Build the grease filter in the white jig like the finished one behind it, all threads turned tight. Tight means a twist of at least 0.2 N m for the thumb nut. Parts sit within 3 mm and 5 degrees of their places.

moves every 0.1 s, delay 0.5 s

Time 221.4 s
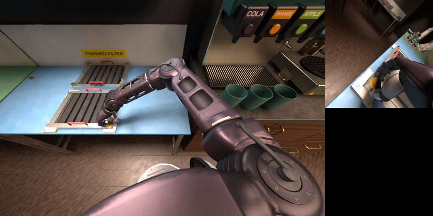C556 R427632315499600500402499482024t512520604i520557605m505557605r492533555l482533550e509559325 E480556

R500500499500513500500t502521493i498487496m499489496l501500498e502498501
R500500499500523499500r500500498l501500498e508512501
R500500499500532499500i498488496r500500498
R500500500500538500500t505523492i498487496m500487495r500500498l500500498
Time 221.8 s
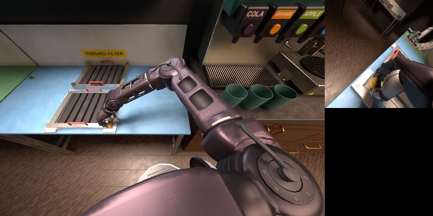C556 R427632315500600500402500482021t513521604i520554605m505555605r492534555l482533550e509559325 E480556

R500500501501540501500t508526490i497487495m500484493r500500498l500500498
R501499501501538501500t511529488i497486495m500483492r500500498
R501499501501533500500t513528488i496486494r500500498l500500498
R501499502500524500500t516527488m498482491r500501498
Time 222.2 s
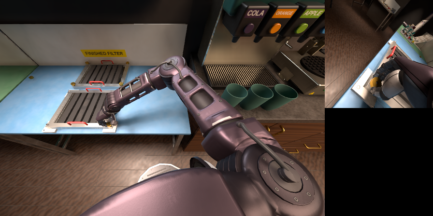C556 R428632315501600500400501499018t510524604i520553605m505555605r492533552l483533548e510560326 E480556

R501499502500516500500t519527488m497481491
R502499502501509500500
Rt522528488r499501499l500501499
R502499503500502499500
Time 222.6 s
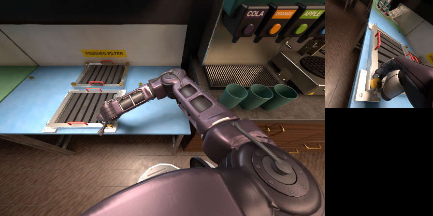C556 R427632315500600500413500549015t504525603i522550605m506556605r492533550l482533545e510569324 E480556

Rt523528487
hold
Rt514518494i497492497m499488495r500501500
Rt501503499i499498499m500498499r501500500
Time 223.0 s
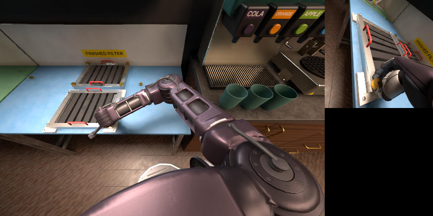C556 R427632315499600500427500568014t502526602i522549604m506556605r492534548l482533544e508573322 E480556

Rt498499500i500501500m500502500r500499500
Rt499497500i500504500m500504500r500499500
Rt502492500i500509500m500507500r500500501l500500501
Rt507492501i500510500r500499502l501498502
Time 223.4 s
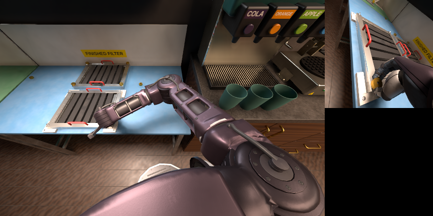C556 R427632315500600500427500569015t505525603i522550605m505556605r491535547l482534543e507573322 E480556

Rt507495501i498509500m500501500r500499505l500499504
Rt506499501i497504500r500500504
Rt504501501i498500501r500500503l500500502
Ri499498500r500500502l500500501
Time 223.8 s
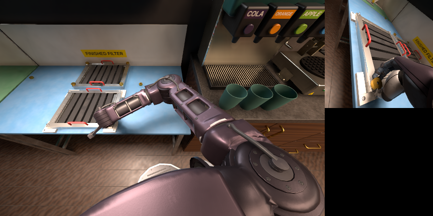C556 R427632315500600500428500569020t503523603i523552605m505559605r492534548l482534543e507572322 E480556

R500498499m500499500l500500501
R500493499t501500500r500500502l500500502
R500488499
R499484499
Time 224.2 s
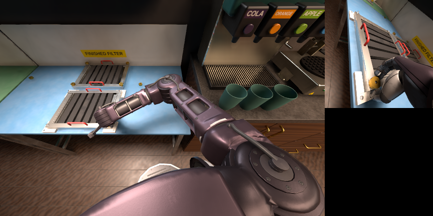C556 R427632316500600500428500570033t510517604i521563605m505562605r492533552l482533547e507572322 E480556

R499485498r500500501l501500501
hold
R500497499
hold
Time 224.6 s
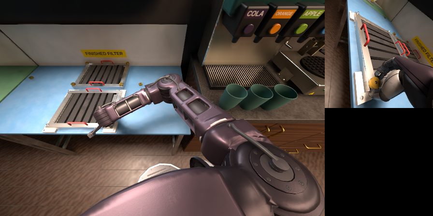C556 R428631315500600500428500569031t512518605i520561605m505561605r492533554l482533548e507572322 E480556

hold
hold
B506502500
B517505500
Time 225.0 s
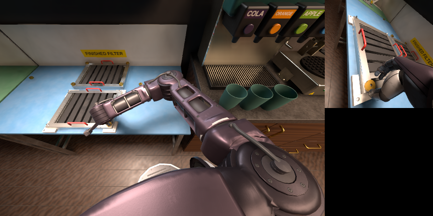C556 R427626315500600500428500570031t512517605i520561605m505561605r492533555l482533550e507569323 E480556

B531508500
B543511500
B552514501
B557515501
B558515500
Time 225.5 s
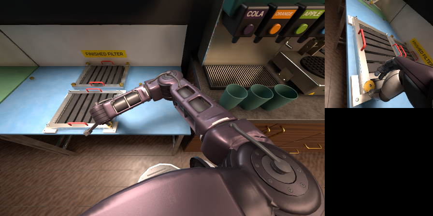C556 R427625316500600500428500569031t512517605i520561605m505561605r492533555l483533550e507569323 E480556

B554514500
B547513500
B536510500
R501498497 B524507500
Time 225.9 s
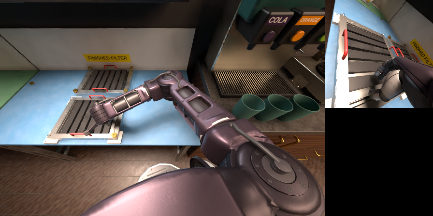C556 R427626315500600500428500569031t512517605i520561605m505561605r492533555l483533550e509569320 E480556

hold
hold
hold
hold
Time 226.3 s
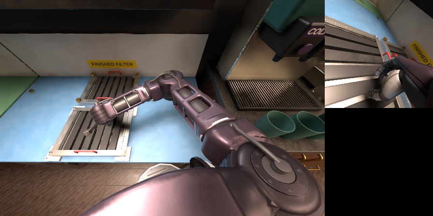C556 R428626315500600499428501569031t512517605i520561605m505561605r492533555l483533550e509569320 E480556

hold
hold
hold
hold
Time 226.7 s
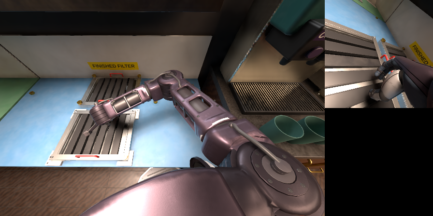C556 R428625315500600500428500569031t512517605i520561605m505561605r492533555l483533550e507569323 E480556

R510501506500497500500t500497500i500504501m500503500
R521502515500494500500
R533503524500491500500i500503500
R540504529500489500500e548492513
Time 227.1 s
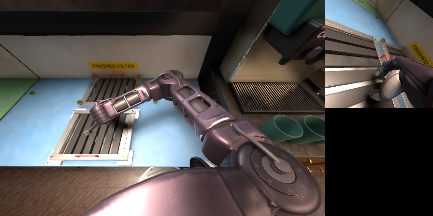C556 R427626315500600500428500569031t512517605i520561605m505561605r492533555l483533550e507569323 E480556

R543505532500488500500e551489511
R543504532500488500500e550489507
R544504532500487500500e548487504
R544504533500487500500e544485501
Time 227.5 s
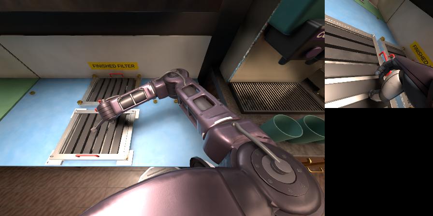C556 R433626320500600500424500565036t512515605i520564606m505563605r492533555l483533550e512569325 E480556

R544505533500488500500e539483499
R544505532500488500500
R544505532500487499500
R543504533500487500500
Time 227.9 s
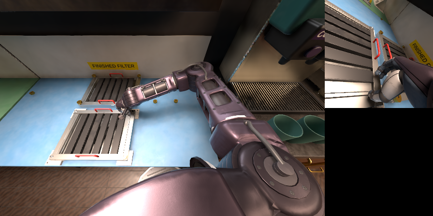C556 R450628333500600500414500552037t512515605i520564605m505564605r492533555l483533550e532565329 E480556

R539503531500489500500
R535503527500490500500
R526503518500492500500
R518502512501494500500
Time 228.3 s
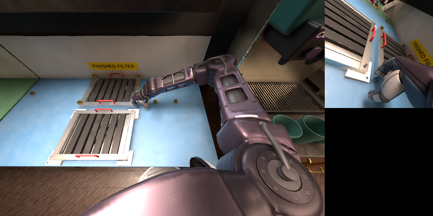C556 R468631346500600500407500535037t512515605i520564605m505564605r492533555l483533550e548559329 E480556

R509500505
R502499501500498500500
hold
hold
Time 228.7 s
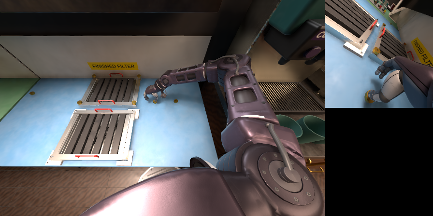C556 R484632359500600500402500521037t512515605i520564605m505564605r492533555l483533550e557557327 E480556

hold
hold
hold
hold
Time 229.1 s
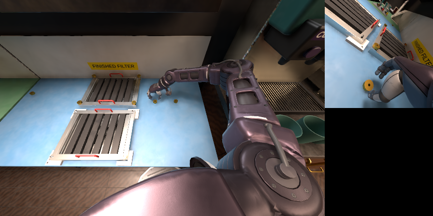C556 R487633361499600500401500517037t512515605i520564605m505564605r492533555l483533550e560561326 E480556

hold
R499507497501500499500
R499515497
R499519497
R499517498
R500510499
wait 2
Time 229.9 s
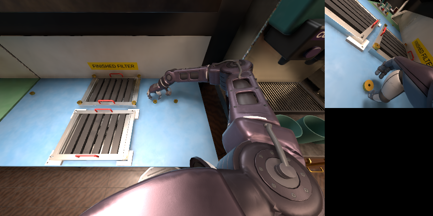C556 R487634361500600500401500517037t512515605i520564605m505564605r492533555l483533550e560561326 E480556

hold
Rt500506500i500495500m500495500
hold
Rt500506500i500495500m500495500
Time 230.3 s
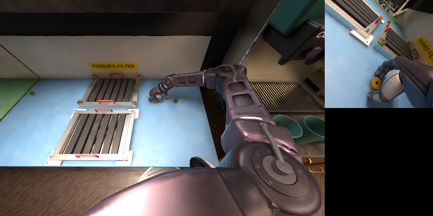C556 R487640360500600500401500517037t512515605i520564605m505564605r492533555l483533550e558565325 E480556

Rt500505500i500495500m500494500
Rt500505500i500495500m500495500
Rt500505500i500495500m500494500
Rt500501500i500499500m500499500
Rt501508498i499497499m500496498
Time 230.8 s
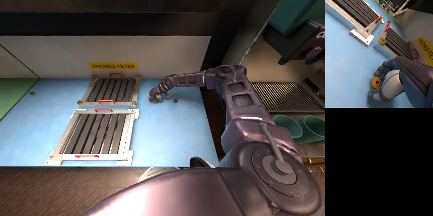C556 R487640360500600500401500517030t512518605i520561605m505560605r492533555l483533550e558565325 E480556

Rt501515495i499494498m500493497r500500498l500500498
Rt502519493i498492497m500491496
Rr500500497
Ri499490497m499490496l501500498
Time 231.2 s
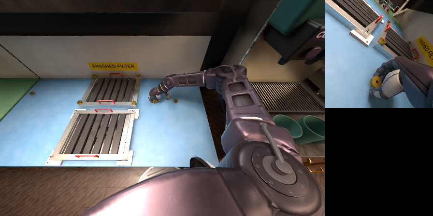C556 R487640360500600500401500517021t512522605i520556606m505555606r492533555l483533550e558565325 E480556

Rt501517495r500500498
R499499499r500500498l500500498
R499494499
R499486499i498491498r500500498l500500498
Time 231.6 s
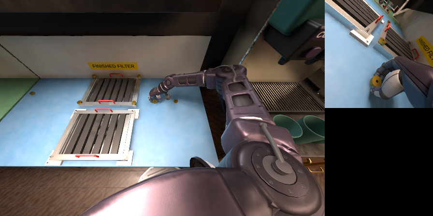C556 R487640360500600500401500517019t513524604i520556605m506555605r492533554l482533548e558565325 E480556

R498476497
R494466495500497500500m500492497r500500498l500501498e504478502
R483468489500491500500
R469480480500484500500
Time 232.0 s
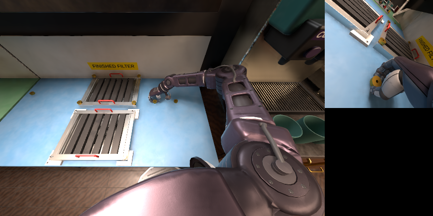C556 R487640360500600500401500517019t513524604i521555605m505554605r492533551l483533546e558565325 E480556

R458492472499479500500r500501499l500501499
R455498470499476499500
R455500470500476500500e462507506
R456500471500477500500
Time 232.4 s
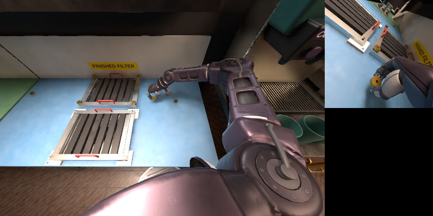C556 R485630359500600501401500514019t513524604i520556605m505554605r492533549l482533544e559559326 E480556

R462499474500480500500i499490497r499501499l500501500
R471499480500485500500
R482499487500490501500
R492500494
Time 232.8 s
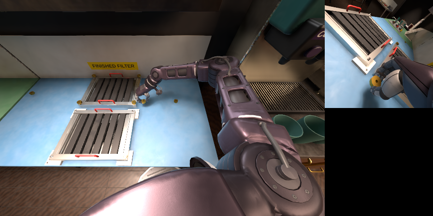C556 R469626349501600500401501484018t512524604i520556605m505554605r492534548l482534543e550560328 E480556

hold
hold
hold
hold
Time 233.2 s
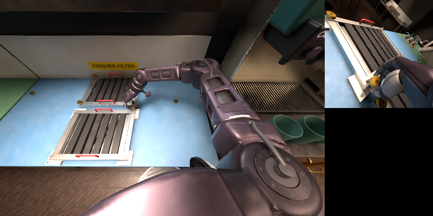C556 R455626340500600500409500460018t512524604i521556605m505554605r491535547l482535543e535562329 E480556

R501502497499500500500
R502504496
R502506496499500501500
R502505497499500501500
R501505497
R500506498
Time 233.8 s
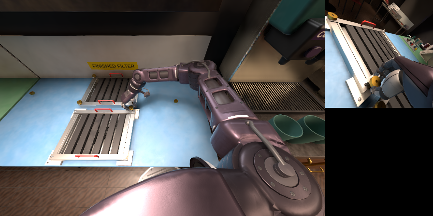C556 R454627339500600500409500458018t512524604i521556605m505554605r491535547l482535543e533563329 E480556

R499506499
R499505499
R500503499500505500500
R500501499500509500500e505494501
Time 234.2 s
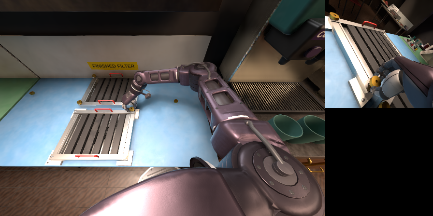C556 R455629338499600498410498457018t512524604i521556605m505554605r491535547l482535543e534565329 E480556

R500499499500512500500
R500499499500512500500
R500499498500508500500
hold
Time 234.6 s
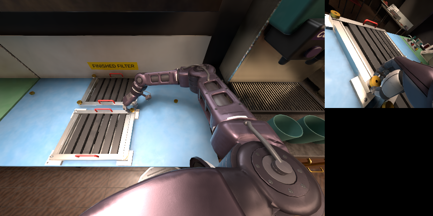C556 R455631338499600498410498457018t512524604i521556605m505554605r491535547l482535543e534567329 E480556

R499499499
hold
hold
R496499507501500499500t502509498i499495499m500496499r500501500
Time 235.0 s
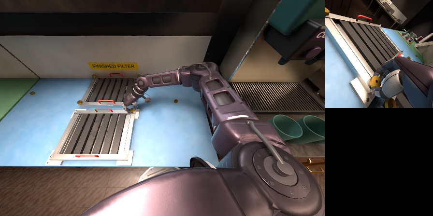C556 R455632338498600498404498471018t511524604i521555605m505554605r491535547l482535543e536565329 E480556

R493499512502500498500t500501500i500500501m500499500r500500499
R487499502503500498500t499498500i500502500m500503500r500499500
R487500484t498495500i500503500m500507501r500499500
R502500469i500504499m500506500e507487502
R519500467e522486502
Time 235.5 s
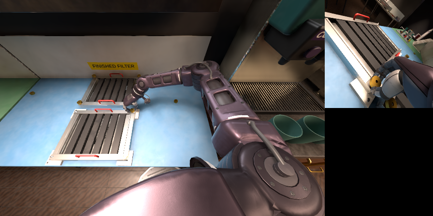C556 R455632338498600498404498474018t511524604i521555605m505554605r491535547l482535543e537564329 E480556

R523499491t510506500r500501500e521493501
R514499523m500501500r500500501l500499501
R495500538t502501500m500501500r500499503l500500502
R480502535l500498504
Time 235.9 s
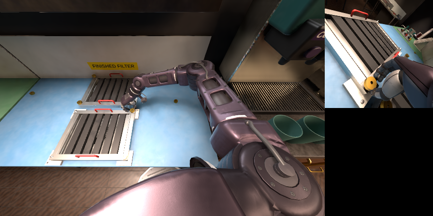C556 R452632338501600500404501474025t507519604i521557606m505555605r491534547l482536543e532563329 E480556

R478502506i498495500
R485500474r500500502l501499502
R504498459l501499502e510482503
R521499465r500500502l501499502
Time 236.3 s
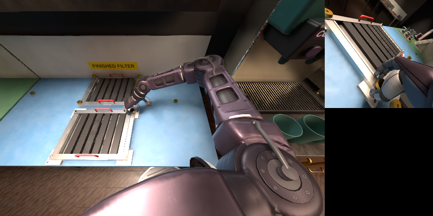C556 R458631336500600500404500473030t511519604i521560605m506565606r492535547l482535543e538561330 E480556

R523499491t510505500l500500501
R514499523r500500502l500500501
R494501539t502501500l500500501
R480502535r500500502
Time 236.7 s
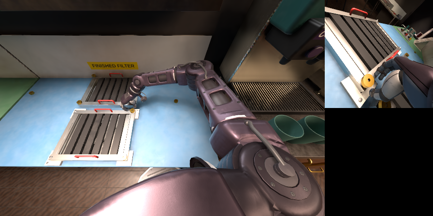C556 R452632339501600500404501473029t511518604i520560605m505560605r492533551l482533547e532563329 E480556

R478501506i498494499m500496499
R485500473m500499500e491490501
R504499459r500500501l500500501e509481503
R521499466t501501500
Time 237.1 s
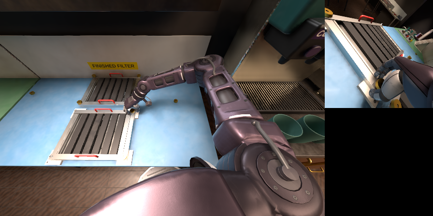C556 R458631336500600501404500473031t513519604i520560605m506565606r492533553l482533548e538560330 E480556

R523499491t510506500i500501500
R514499523t504505500
R494501538t501501500
R480502535t499500500
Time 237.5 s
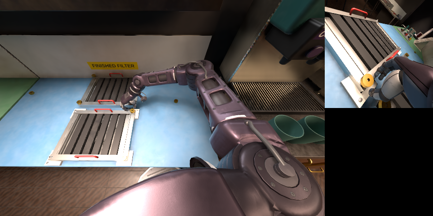C556 R452632339501600500404501474029t512518604i520559605m505559605r492533554l482533549e532563329 E480556

R478501507i499494499
R485500474e491490501
R504499459i500499500e508481503
R521499465
